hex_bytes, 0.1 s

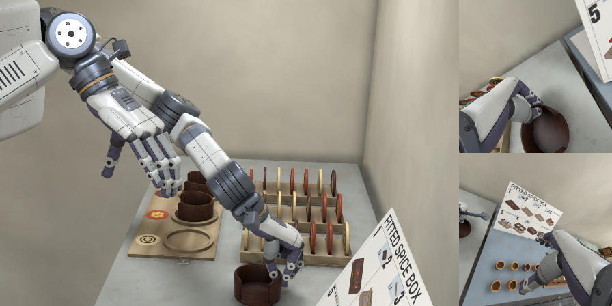R -123 374 937, 0 100 0, 90 0 -44, 96, tips 15 -12 123, 21 106 124, 4 106 125, -13 107 122, -28 104 102. L 117 671 1167, -1 100 0, -98 -1 -19, 0, tips 13 -38 124, 23 -50 126, 6 -53 125, -10 -40 62, -21 -39 56. Base. Camera 1511, 1 33 94, 100 -2 0

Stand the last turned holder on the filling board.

8008008008008008000008008008008008008008008008008008008008008008007E88167817FF7FE838FF98008008008008008008008008008018017EB7F97FF7EB800800800
